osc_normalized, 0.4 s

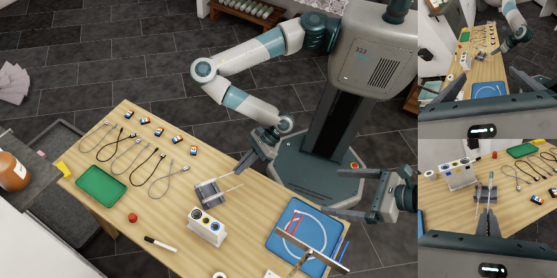R 548 -332 78, 56 -43 -71, -69 -72 -12, 3. L 632 -15 310, -9 -79 -61, -99 13 -1, 128. Camera 1141 -159 1133, -53 -26 -81, -41 91 -2

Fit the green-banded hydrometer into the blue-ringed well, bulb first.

[0.316, 0.015, 0.345, 0.596, -0.309, -0.280, 1.00, 0.000, 0.000, 0.000, 0.000, 0.000, 0.000, -1.00]
